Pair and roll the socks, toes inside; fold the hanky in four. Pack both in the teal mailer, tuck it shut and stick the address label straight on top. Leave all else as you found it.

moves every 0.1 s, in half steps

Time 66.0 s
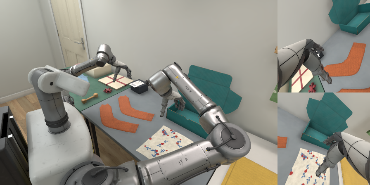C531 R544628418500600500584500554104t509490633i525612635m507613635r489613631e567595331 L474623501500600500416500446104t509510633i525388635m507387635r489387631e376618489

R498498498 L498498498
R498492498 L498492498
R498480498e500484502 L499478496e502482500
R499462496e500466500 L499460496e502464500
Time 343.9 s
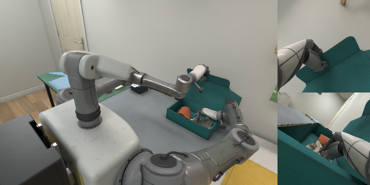C531 R601677453468590530435456562000t518550633i526555636m507549634r489551631e595620351 L606603470563552558461585465000t517460633i523445635m506446634r489446631e482600465

Rt503528485 L482522488528500467500t502472487
Rt503528485 L482526488528500467500t502472487e499550494
Rt503528485 L481530485528500467500t502472488
Rt503528485 L481532485525500471500t502473488m500506497
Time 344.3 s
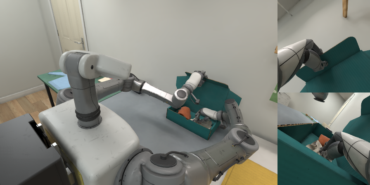C531 R601677453468590530435456562000t518550633i526555636m507549634r489551631e595620351 L602606467571525566481597483000t517459633i523445635m506445634r489445632e481610464

Rt503528485 L483536486520502476500t501473488
Rt503528485 L484540488517502481500t501474489
Rt503528485 L484544488512500484500t501475489
Rt503528485 L486544491507500489500t500475489
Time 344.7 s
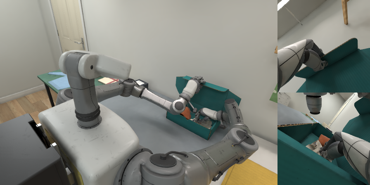C531 R601677453468590530435456562000t518550633i526555636m507549634r489551631e595620352 L599612464573508567494600494000t517459633i523445635m506445633r489445631e481617462

Rt503528485 L488542491503500495500t500475489e502522492
Rt503528485 L493528496t500474488i498517492
Rt503528485 Lt500473488
Rt503528485 Lt500473487i498516492
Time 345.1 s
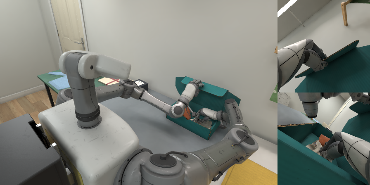C531 R601677453468590530435456562000t518550633i526555636m507549634r489551631e595620352 L598615462574506568496600496000t517460633i524446635m506445633r489446631e481620462

Rt503528485 Lt500473488i497516493
R496504501t503528485i494479490 L501508504t500480492i498512495m500505498r500504498
R491488504t501514493i497492497m500503499r500509502 L503496507494500507500t500493498i501505499m500502500r500502499
R488468508t497487500i500511500m500523502r500522502 L506484512490500510500t500501500i503500500m500499500r500499500
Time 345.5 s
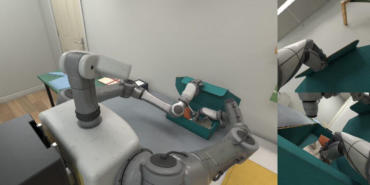C531 R600676453468590530435456562000t519550633i526557637m507550634r489556632e595619351 L599614463573509567493600494000t517460634i524445636m507445634r489445631e481619462

R488448508t495470501i500526500m501532502r500534501e508472500 L508474512489500512500i501500500
R489434502497500497500t494466502i500526500m501536504r500524499e512458492 L508468510489500512500t500501500i501499500r500499500
R491422488483506484500t496474501i499521499m499519500r500512498e528426476 L508466512486500515500i500500499m500499500r500499500
R490412473466514470500i499510499m499509499r500506499 L509466512481500518500t500503500i500496500m500497500r500497500
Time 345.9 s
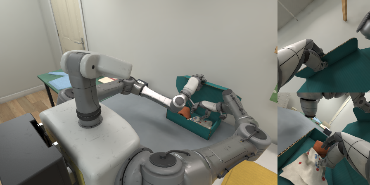C531 R599665453473593526434462565048t513519634i526583637m508585637r489583632e600610347 L601610466572520566485598487002t517461634i525443636m506443634r489443632e480614464

R492408463458518462500 L506464510479500522500t499506500i501489500m500491500r500492500
R499412461458520462500t500498500r500504500 L500462502481500522500t498509500i501484499m500488501r500485500
R516420457465532473500e498382481 L488454491483500521500t498511500i500485499m500487501r500489499e496456509
R534426452475546484500 L478450481484500517500t498512500i499488499m500487501r500488500e491456510
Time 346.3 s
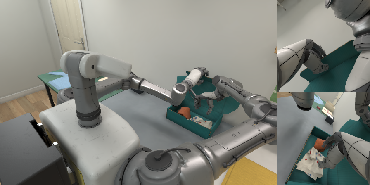C531 R600647445499600500441499581056t513515634i525587636m507587635r489588632e603582341 L601603466568539562471592474024t515470634i525429635m506431635r489431631e479607466

R549430446479554491500 L464450479484500517500t498512500i499490500m500488500r500489500e482458514
R554432443483558494500 L451460491481500520500t498512500i500490500m500488500r500488500e471458520
R557436449483558494500 L436480520478500526500t498510500i500490500m500490500r500488500e450460530
R555438455485558494500 L423498548475500529500t499506500e428466537
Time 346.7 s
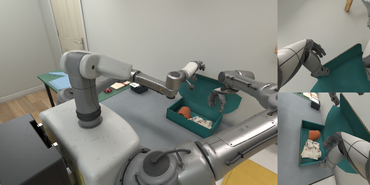C531 R614632432501599486483514598057t513514634i525587636m507587635r489588632e602564331 L590597466559560554456580460054t513485634i525415635m507415635r489415631e473598470

R553444465489560495500 L415508565472500531500t500502500r500495500e413468538
R550448470497560493500 L414514569470500530500e411462531
R548450478509560490500 L420516570470498532500t500499500
R547452484517560488500 L432518575470496532500
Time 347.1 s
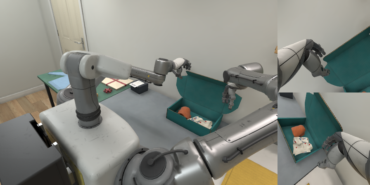C531 R625622426499599487527513595057t513514634i525587636m507587635r489588632e599553324 L573601480544581540441559445057t513486634i525413635m507413635r489412631e454590477

R545458492524560487500 L456522582465488535500
R541464499524560487500 L481530590459478538500
R542466506524560487500 L506534590458472540500
R542470514524558487500 L525534588461472536500e587470471
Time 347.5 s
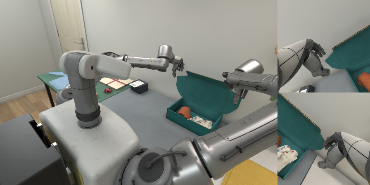C531 R634614427506600503565494576057t513514634i525587636m507587635r489588632e597547319 L569608498516597518439524424056t513486634i525413635m507413635r489412631e454583476

R542478530519546490500 L549530573476482523500e598486465
R542486551512530492500 L563522558492492508500e594504464
R541498573 L546514533
R539506581 L518506512
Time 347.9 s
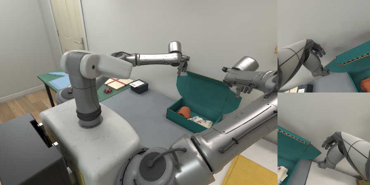C531 R643612437510599508578487562057t513514634i525587636m507587635r489588632e596549330 L578613508507599510442512419056t513485634i525413635m507413635r489412631e471581470

R522504556500500498500
hold
R496498501
R497500497
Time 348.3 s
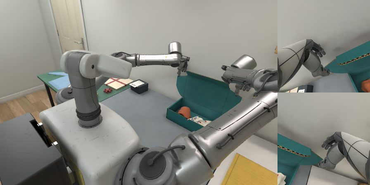C531 R646612444511599508578486562057t513514634i525587636m507587635r489588632e595552337 L578613508508599511443514419056t513485634i525413635m507413635r489412631e471582470

hold
hold
R498500502 L500500502
R498500502
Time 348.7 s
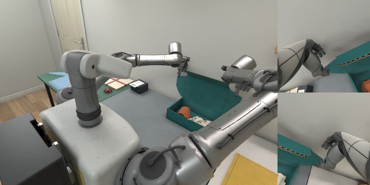C531 R646613444511599508577486562057t513514634i525587636m507587635r489588632e595552338 L579613508508599511443514419056t513485634i525413635m507413635r489412631e471582470

R498500502 L498496500
hold
hold
hold
R495518497t501504500i500497500m500497500r500497500e500508510 L497518497t500497500i500503500m500502500r500503500
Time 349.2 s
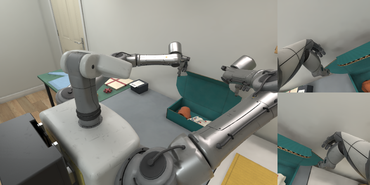C531 R646613445511599508577486562057t513514634i525587636m507587635r489588632e595553338 L579613508508599511443514419056t513485634i525413635m507413635r489412631e471582470

R493538494t501506500i500495500m500495500r500495500 L495538495t501495501i500505501m500504501r500505500
R493546494i500495500m500495500r500495500 L493548494t501495500r500505500
R495540495t501504500i500494500m500495500r500495500 L495542495t501496500i500504500m500505500r500505500
R497532495t501504500i500494500m500495500r500495500 L497534497t501496500i500505500m500505500r500505500
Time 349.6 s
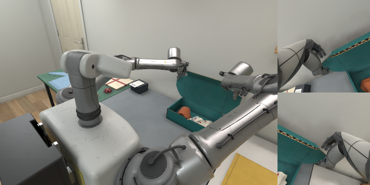C531 R645621444511599508577486562046t514520634i525581636m507582635r489583632e596555338 L578622508508599511443514419047t514480634i525417635m506417636r489417631e470587471

R498524498t501504500i500494500m500495500r500495500 L498522498t501496500i500505500m500506500r500505500
R498512498t501504500i500494500m500495500r500494500 L498512500i500504500m500505500r500505500
R498502500t501504500i500494500m500495500r500494500 L498502500t501496500i500505500m500505500r500505500
Rt501504500i500494500m500495500r500494500 Lt501496500i500505500m500505500r500505500
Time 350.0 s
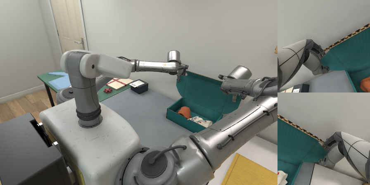C531 R645625444511599508577486562034t514525634i525574636m507576635r489576632e597557338 L578625508508599511443514419036t514476634i525423635m506424635r489424631e470589471

Rt501504500i500494500m500495500r500494500 Lt501496500i500505500m500505500r500505500
Rt501504500i500494500m500495500r500494500 Lt501496500i500505500m500505500r500505500
Rt501504500i500494500m500495500r500494500 L498498498t501496500i500505500m500505500r500505500
Rt501504500i500494500m500495500r500494500 Lt501496500i500505500m500505500r500505500
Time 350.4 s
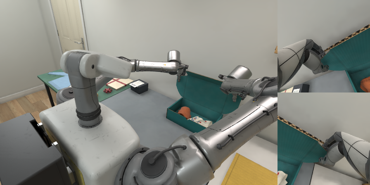C531 R645625444511599509577486562023t515529634i525566636m507569635r489568632e597557338 L578625508508599511443514419025t515471634i525429635m506430636r489430631e470589471

Rt501504500i500493500m500495500r500494500 Lt501496500i500505500m500505500r500505500
Rt501504500i500493500m500495500r500494500 Lt501496500i500505500m500506500r500505500
Rt501505500i500493499m500495500r500494500 Lt501496500i500505500m500506500r500505500
Rt501505500i500494499m500495500r500494500 Lt501496500i500505500m500506500r500505500
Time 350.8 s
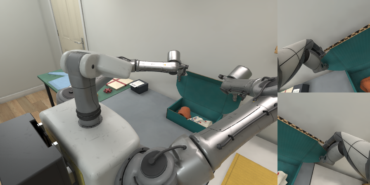C531 R645625444511599509577486562011t516534634i525558636m507563636r489561632e597557338 L578625508508599511443514419014t516467634i525436636m506437636r489436631e470589471

R498500498t501505500m500495500r500494500 Lt501496500i500505500m500506500r500505500
Rt501505500m500494500 Lt501496500i500505500m500506500r500505500
Rt500502500m500494500r500500499 Lt501496500i500506500r500505500
R497498497t500506498i499498499m500499499r500497499 Lt501495500i500505499r500504500
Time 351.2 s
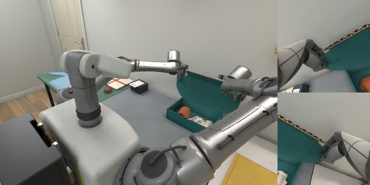C531 R645625444511599509577486562002t516538635i525555635m507557636r489557632e597557338 L578625508508599511443514419004t516463634i525442636m506444636r489442632e470589471

R497498497500504502500t501512496i498494498m500499498r500496498 L497500497498498500500t500497499i500502499m500502499r500505500
R495498495498514510500t502517494i498492496m499498497r500496498 L495498495489488502500t501491497i499503498m500503498r500502499
R491496494495526521500t501515494r500496498 L492498490478476505500t501485494i499505497m500505497r500504498
R487496493494532527500t501516495i498491497m500497499 L492496488474468506500t501483494i499506497r500504498
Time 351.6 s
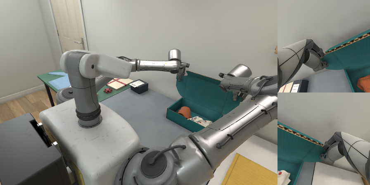C531 R645625443507600507582491557000t517540634i524553635m506556634r489557632e596557340 L578625507507600507447509416000t517462634i524445634m507445635r489443632e472588470

R483496492492532527500t501516494m500497499r500497499e479504546 L493496486472466506500t501484495i499506498m499506498r500504498
R481494492492532527500t501515495e479506546 L491494484472466506500t501485495
R477494493493532529500t501516494 L492494480472466506500t501484494
R475496494500534529500t501516494 L493496476471468500500t501484494r500502499e531490480
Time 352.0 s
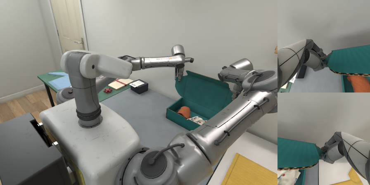C531 R642625441488599502593510536000t517540634i524553635m506556634r489557631e593557346 L576625505503599488468489406000t517461634i524447634m506445636r489444631e479586467

R473498494504534528500t501516494 L494498472473468494500t501484494m500505497r500501500
R469498493508532527500t501516495i498491496 L493498470474466490500t501485495i499507497
R464498494510532527500t500516495 L493500468474466488500t501485495i498508496m500503498
R464500496513534525500t500516494i498489495 L496500464475468486500t501485495r500501500
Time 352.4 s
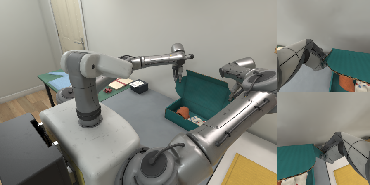C531 R637625440470595511595528515000t517540634i524555636m506555634r489555631e593557346 L574625500513595471491472404000t517460634i525444635m506447634r489446631e478586467

R464500498513534524500t500515494i498489495m500499500 L498500463476468486500t501485494m500503499
R459502501516534518500t500515495e501492486 L501502459482466481500t500486495
R456502504522534513500t500515495e500482482 L506504456486466478500t500486495r500501500
R451504509525534508500t500515495m500497499 L509506453489466475500t500485495i500512496
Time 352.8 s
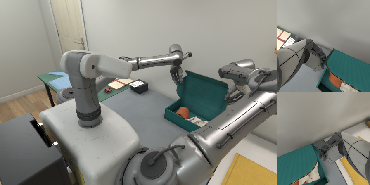C531 R631625439463588529591540494002t517540634i524558636m506558635r489554631e594553341 L574625494531589466511461409003t517461634i523440635m506443636r489447631e473590470

R449506515525534506500t500515495m500495498 L518508449492468473500t500485495
R448508521526532504500t499514495i499483494 L522512448496470472500t500486496m500511495r500501500e488532508
R449508525528530502500t502517494i499482494 L527512447498474471500t502483494m499511494e495528505
R458508521522516503500t502518494 L522508458499486479500t502483494m499512494e500524500
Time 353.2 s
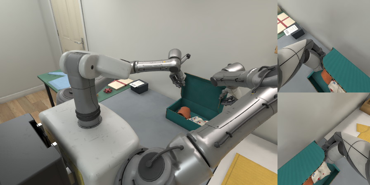C531 R624626442477581553587542473010t516538634i525567639m507561637r489554631e592548337 L577626486554581480531458415011t516463634i524433638m507439638r489448631e470594472

Rt502518494 L517502471t502482494r500501500
Rt502518494 Lt502482494m500511495
R481498512t502518494 L513498480494510492500t502482494
Rt502518494 Lt502482494r500501500
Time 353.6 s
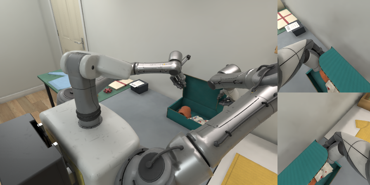C531 R622626442479580557585543471011t516538634i525569639m507562637r489554631e592547337 L578626485557580483534458416012t516462634i525430638m507439638r489449631e470595471

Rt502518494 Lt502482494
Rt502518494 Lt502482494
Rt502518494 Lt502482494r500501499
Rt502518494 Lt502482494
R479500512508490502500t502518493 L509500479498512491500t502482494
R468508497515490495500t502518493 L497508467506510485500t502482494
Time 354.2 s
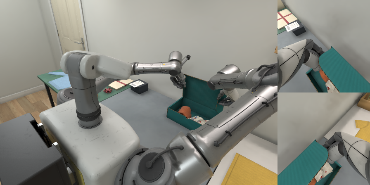C531 R622626442481580557586542471011t517538634i525569639m507561637r489554631e592547337 L577626484558580484534458416012t516462634i525430638m507438638r489450630e470595472

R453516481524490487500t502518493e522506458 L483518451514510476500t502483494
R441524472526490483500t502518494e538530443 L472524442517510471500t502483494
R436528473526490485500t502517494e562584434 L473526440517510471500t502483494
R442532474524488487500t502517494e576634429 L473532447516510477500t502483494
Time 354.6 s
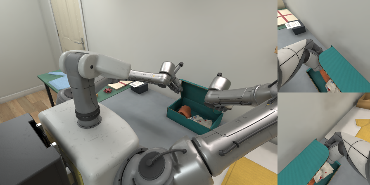C531 R615630436491574566591534475010t517539634i526570639m507560636r489554630e598552326 L571630478568573494529466411011t516462634i526430639m507440638r489450630e460603475

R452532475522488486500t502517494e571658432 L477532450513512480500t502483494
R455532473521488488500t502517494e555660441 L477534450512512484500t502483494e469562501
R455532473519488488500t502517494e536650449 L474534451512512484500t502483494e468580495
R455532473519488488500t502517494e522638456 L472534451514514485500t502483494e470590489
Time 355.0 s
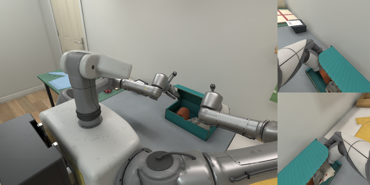C531 R608637428499566575595525479010t517539634i526570639m507560636r489554631e610581314 L564637470575566503525475407011t516462634i526430639m507440637r489450630e454614476

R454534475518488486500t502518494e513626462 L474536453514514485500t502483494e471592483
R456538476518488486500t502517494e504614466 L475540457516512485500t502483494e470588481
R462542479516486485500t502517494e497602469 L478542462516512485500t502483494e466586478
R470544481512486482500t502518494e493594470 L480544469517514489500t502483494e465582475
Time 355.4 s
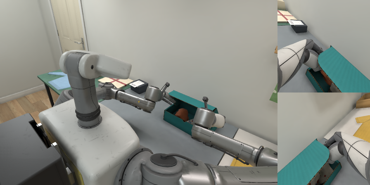C531 R603644422505559581597515483010t517538634i527570639m507559636r489554631e611603307 L558644464581558509521485403010t516462634i526430638m507441637r489450630e448631472

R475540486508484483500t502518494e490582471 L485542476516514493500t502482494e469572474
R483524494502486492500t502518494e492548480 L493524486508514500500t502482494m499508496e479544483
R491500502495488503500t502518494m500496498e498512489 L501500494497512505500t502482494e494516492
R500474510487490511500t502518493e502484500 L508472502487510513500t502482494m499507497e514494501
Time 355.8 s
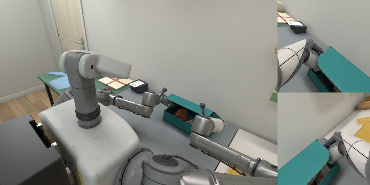C531 R602647419505559580599511487009t516538635i527569639m507557635r489554631e610613304 L556648463580559508518489402009t516462635i527431638m506443636r489450630e444641468

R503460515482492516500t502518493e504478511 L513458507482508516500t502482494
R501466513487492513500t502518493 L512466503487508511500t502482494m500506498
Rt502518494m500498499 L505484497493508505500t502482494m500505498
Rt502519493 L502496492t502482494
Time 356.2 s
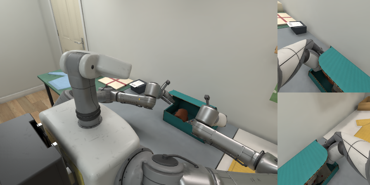C531 R603643421500565576598516486009t516538634i527568639m507557635r489554631e610610305 L557643465575566503519483403009t516463635i527431638m506443636r489450630e448637469

Rt502519494 Lt502482493
Lt502482493
Rt502514496i497482495 Lt501486495i497517495m500504498
R493498503t501505499i499494499m500499500e499508496 L499498496t500495499i499506499m500501500
R497498497t500500499i500501500m500501500e498514489 L496498499t500500501i500499500m500499500
